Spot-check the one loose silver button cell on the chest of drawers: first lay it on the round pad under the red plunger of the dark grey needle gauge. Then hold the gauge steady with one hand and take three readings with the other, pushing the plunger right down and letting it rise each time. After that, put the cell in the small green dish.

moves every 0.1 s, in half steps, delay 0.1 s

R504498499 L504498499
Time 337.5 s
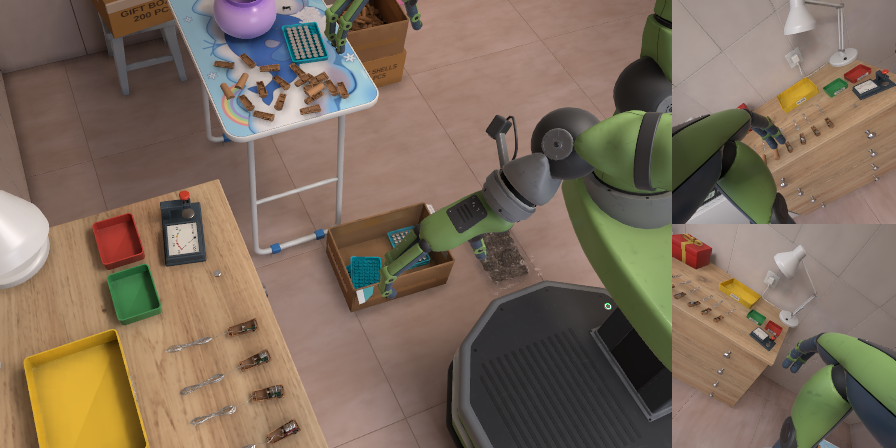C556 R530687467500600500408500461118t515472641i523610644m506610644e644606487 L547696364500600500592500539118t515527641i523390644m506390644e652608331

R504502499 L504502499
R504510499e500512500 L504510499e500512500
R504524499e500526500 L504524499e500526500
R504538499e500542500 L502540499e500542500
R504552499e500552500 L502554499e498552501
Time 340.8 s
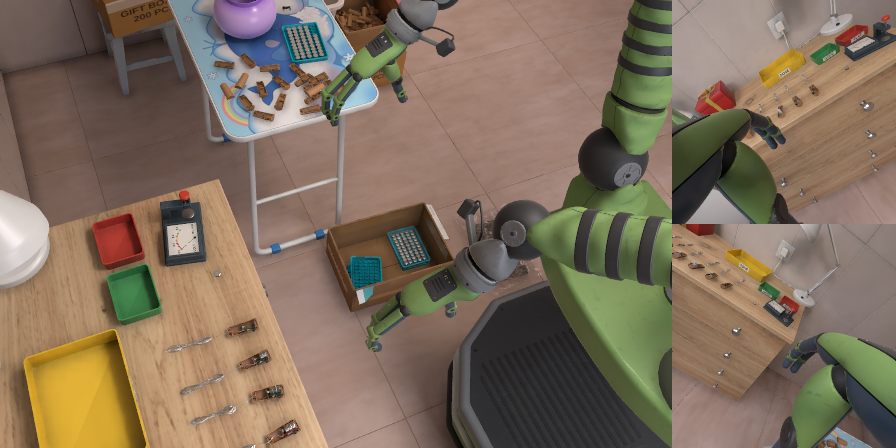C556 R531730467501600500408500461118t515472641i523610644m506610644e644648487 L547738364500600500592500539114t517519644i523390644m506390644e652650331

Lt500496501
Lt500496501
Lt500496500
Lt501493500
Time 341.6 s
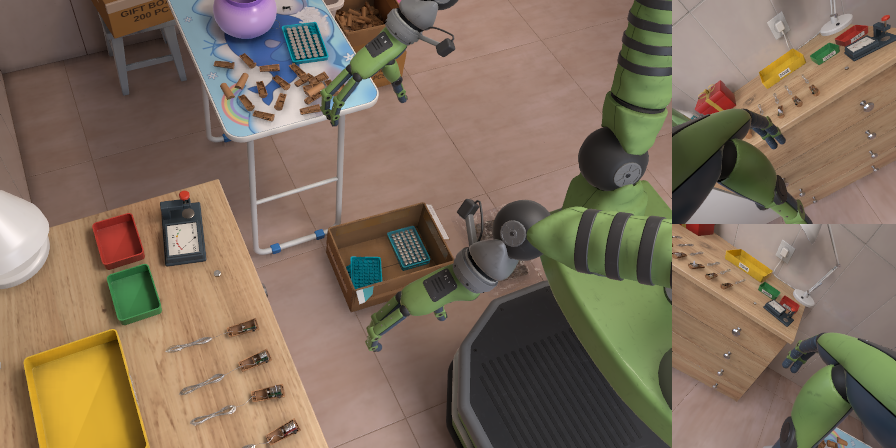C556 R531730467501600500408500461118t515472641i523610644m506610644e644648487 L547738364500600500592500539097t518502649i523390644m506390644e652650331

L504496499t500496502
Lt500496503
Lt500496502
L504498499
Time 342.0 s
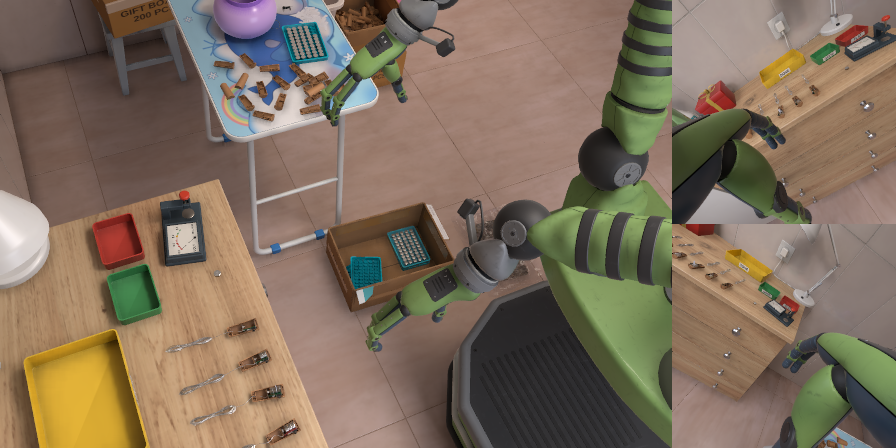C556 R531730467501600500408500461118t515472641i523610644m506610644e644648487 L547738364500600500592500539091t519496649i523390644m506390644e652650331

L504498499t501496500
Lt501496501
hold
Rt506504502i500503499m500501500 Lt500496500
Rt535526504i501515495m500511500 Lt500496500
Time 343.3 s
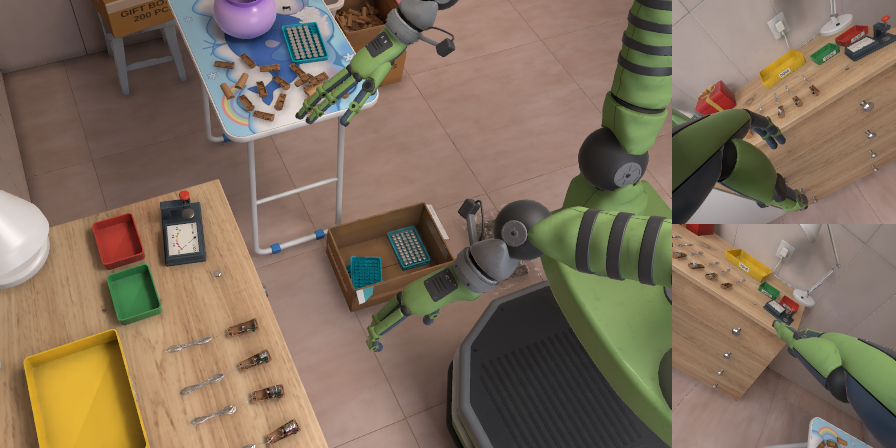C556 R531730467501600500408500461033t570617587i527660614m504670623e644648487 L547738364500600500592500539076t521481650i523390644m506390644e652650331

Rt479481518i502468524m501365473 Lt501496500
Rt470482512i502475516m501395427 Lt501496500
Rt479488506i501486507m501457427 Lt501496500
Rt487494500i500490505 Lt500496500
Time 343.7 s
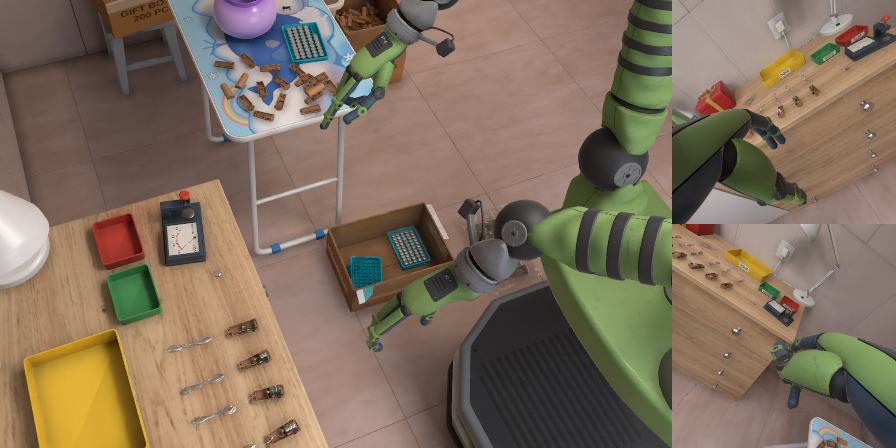C556 R531730467501600500408500461000t544597608i530627640m505529588e644648487 L547738364500600500592500539071t521476650i523390644m506390644e652650331

Rt496496501m500502491 Lt500496499
Rt497497501m500501496 Lt500496499
Rt496507502i494497500 Lt500500498
Rt496507502i494499499 Lt499506498
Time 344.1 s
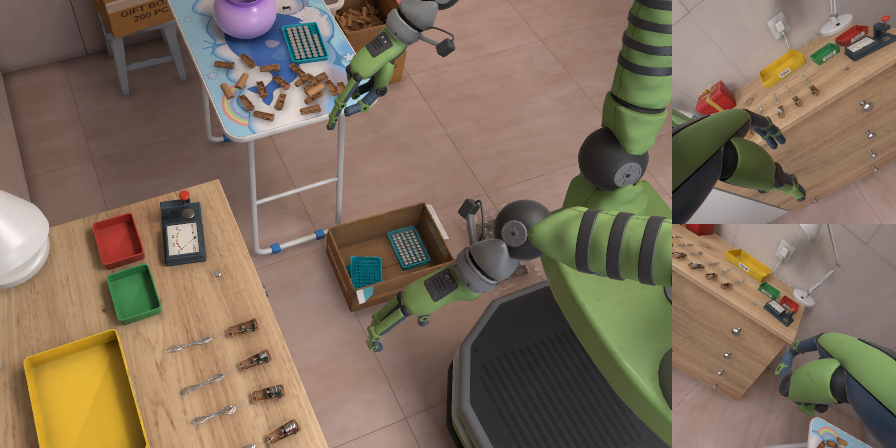C556 R531730467501600500408500461000t536592608i529620644m505530569e644648487 L547738364500600500592500539068t522472650i523390644m506390644e652650331

Rt496507502i496498500 Lt499510498
Rt496506501i499495500 Lt499509498
Rt496504503
Rt497500505i500495500
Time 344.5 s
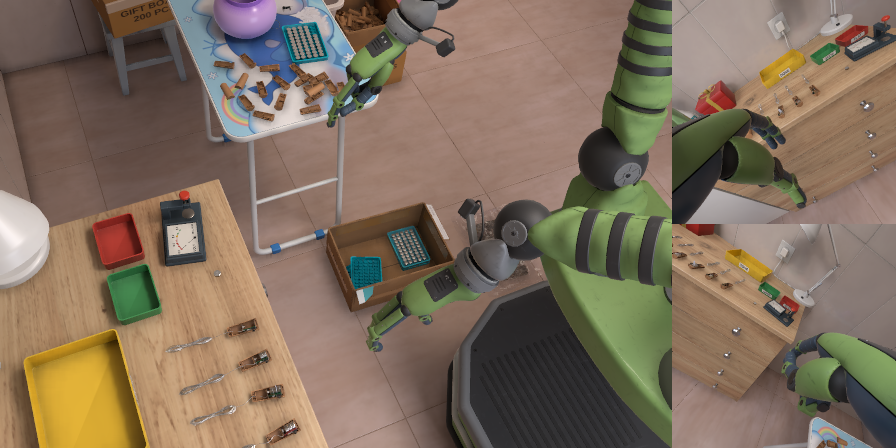C556 R531730467501600500408500461000t531600612i524617643m505530567e644648487 L547738364500600500592500539076t521481647i523390644m506390644e652650331

Rt497496509i500493501
Rt498493510i500493501
Rt498492510
Rt498490510
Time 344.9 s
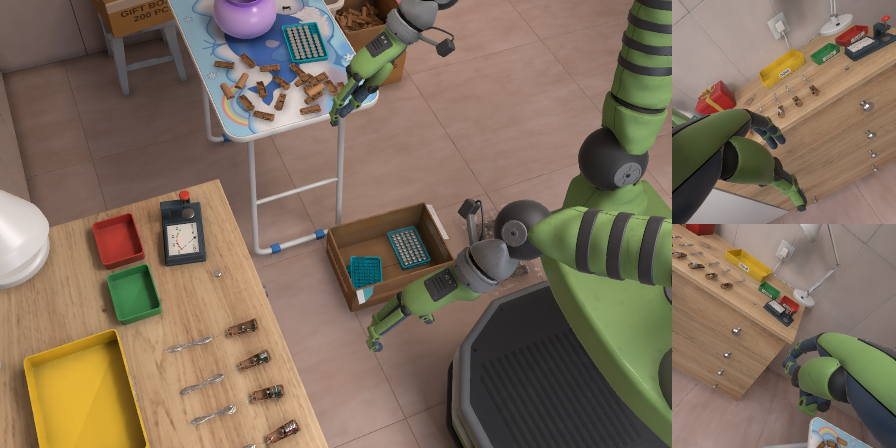C556 R531730467501600500408500461000t527597621i523609644m505530567e644648487 L547738364500600500592500539077t520482647i523390644m506390644e652650331

Rt498490509
Rt498492506
Rt498493504
hold
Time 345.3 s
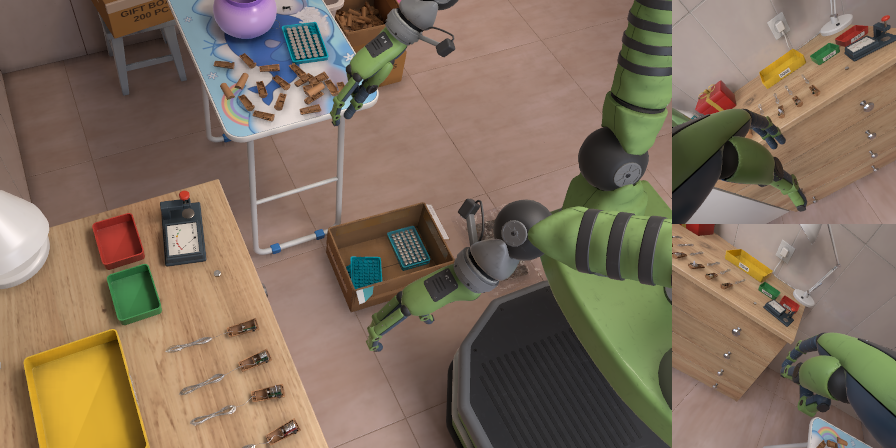C556 R531730467501600500408500461000t524585632i523607644m505530567e644648487 L547738364500600500592500539077t520482647i523390644m506390644e652650331

hold
Rt500499501
R504496499
R506494498
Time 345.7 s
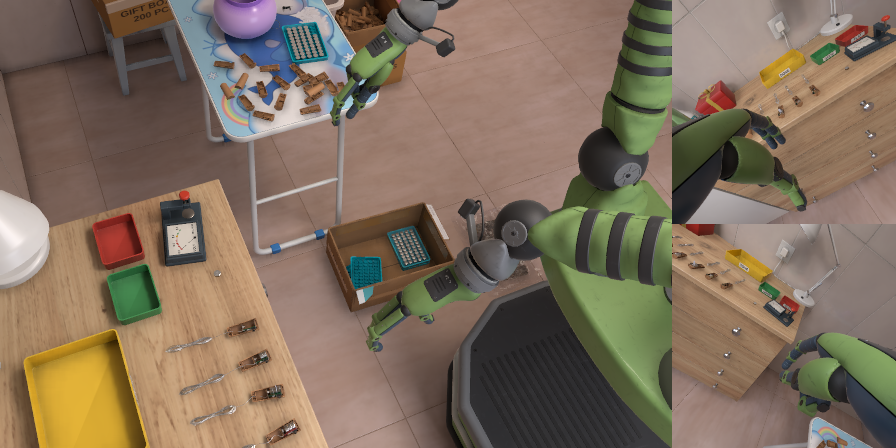C556 R531730467501600500408500461000t523581635i523607644m505530567e644648487 L547738364500600500592500539077t520482647i523390644m506390644e652650331

hold
hold
hold
hold
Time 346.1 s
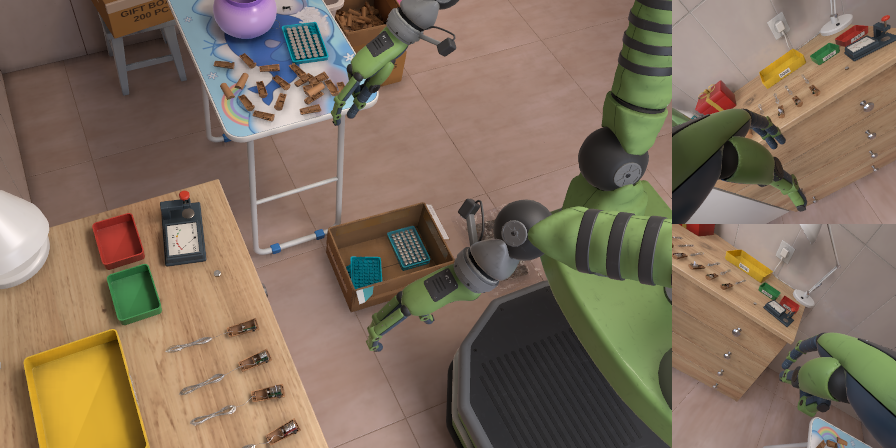C556 R531730466501600500408500461000t523581635i523607644m505530567e644648487 L547738364500600500592500539077t520482647i523390644m506390644e652650331

R484504478497500505500
R464510455492500509500
R438516425488502514500
R422520407485502518500
R414522395483502518500
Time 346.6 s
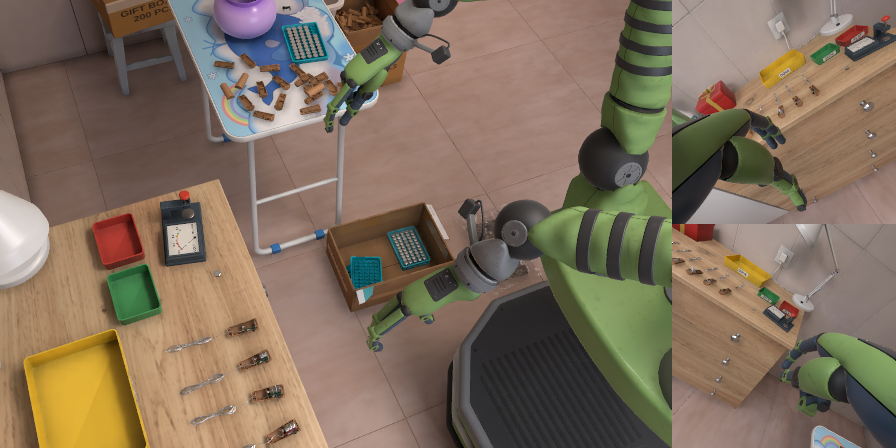C556 R526731461497600497408496461000t523581635i523607644m505530567e640648486 L547738364500600500592500539077t520482647i523390644m506390644e652650331

R410524390481502521500
R410526390480502521500
R413526393481502521500
R431520415485502518500
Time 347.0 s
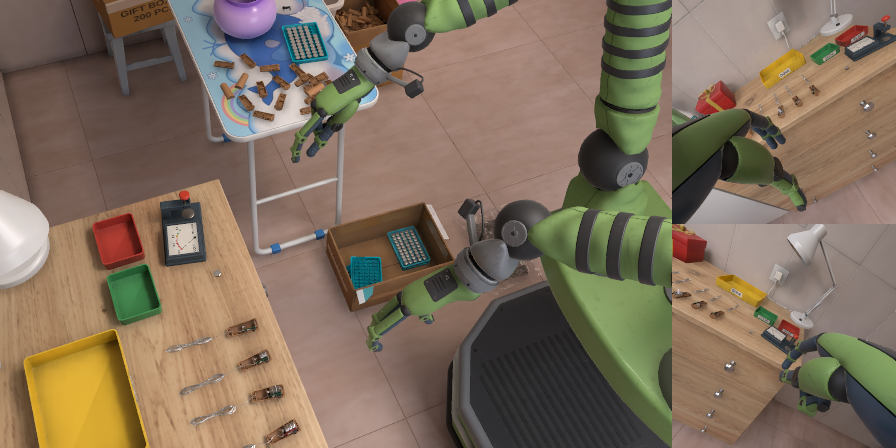C556 R512735444487598487408484463000t523581635i523607644m505530567e627649483 L547738364500600500592500539077t520482647i523390644m506390644e652650331

R451516438488502514500
R468510458491500511500
R475508468492500509500
R478508471494500508500
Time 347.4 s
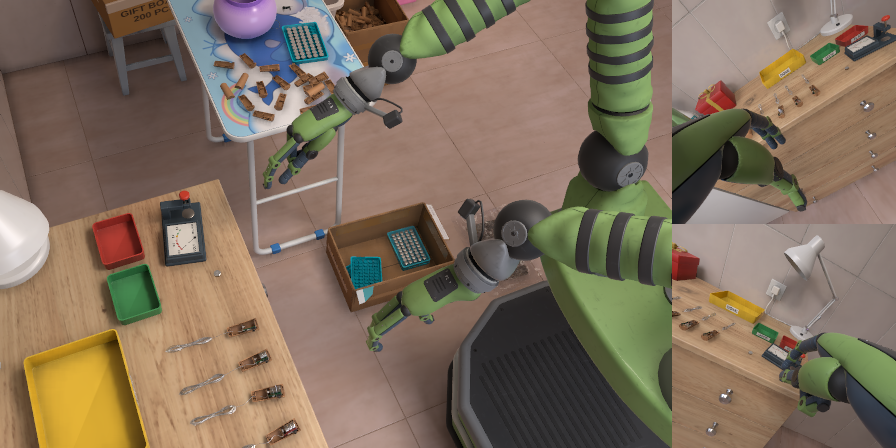C556 R501738432480596480410474466000t523581635i523607644m505530567e616650480 L547738364500600500592500539077t520482647i523390644m506390644e652650331

R478508471494502508500
R477512467494502508500
R462522453494502506500
R446534437496500506500
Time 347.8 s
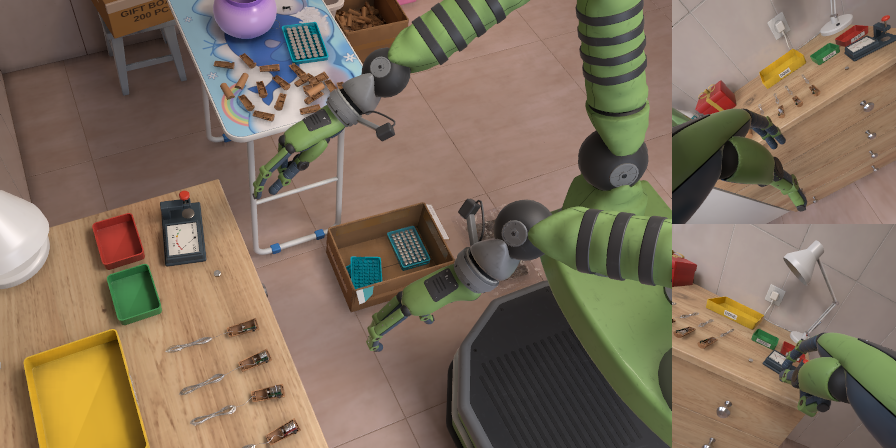C556 R497741426475594477411469467000t523581635i523607644m505530567e609653482 L547738364500600500592500539077t520482647i523390644m506390644e652650331

R436544424e395560525
R432548419497500503500e390564512
R435552422e392568505
R439554429
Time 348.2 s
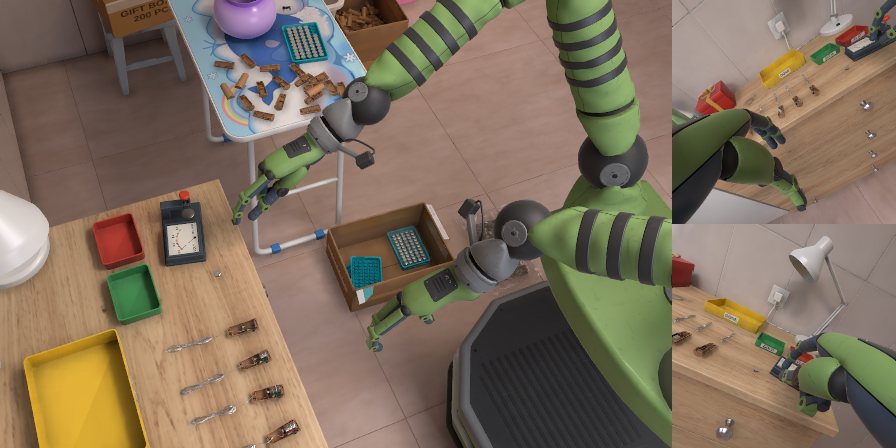C556 R488747417474593475411467468000t523581635i523607644m505530567e597660484 L547738364500600500592500539077t520482647i523390644m506390644e652650331

R449552439
R461544450
R474530466
hold
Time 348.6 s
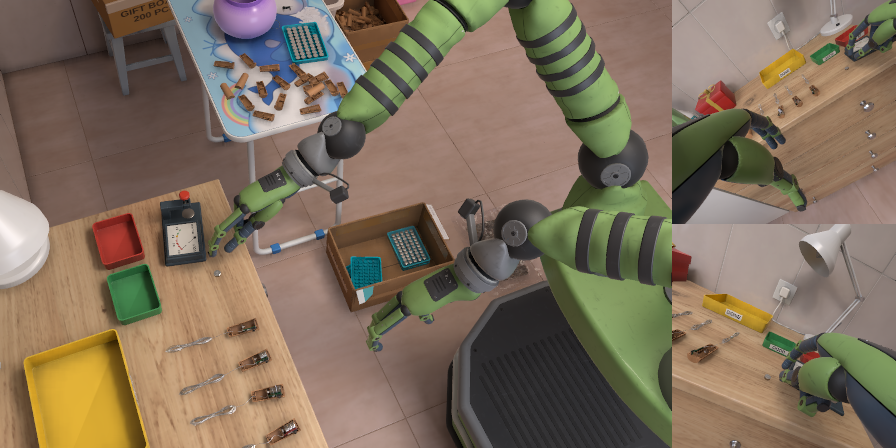C556 R478756406474593475411466468000t523581635i523607644m505530567e581671482 L547738364500600500592500539077t520482647i523390644m506390644e652650331

hold
hold
hold
R503510491t500502499
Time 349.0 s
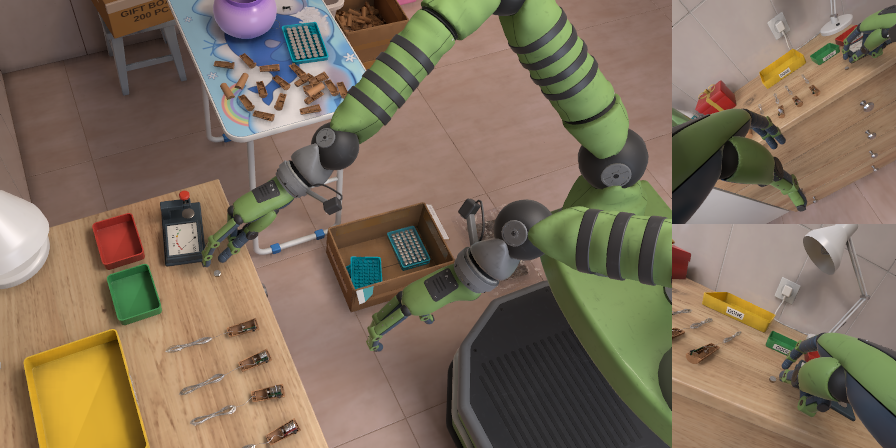C556 R477758404473593475411466468000t523581635i523607644m505530567e580672482 L547738364500600500592500539077t520482647i523390644m506390644e652650331

R505522484
R507530483
R505526490
R504518494
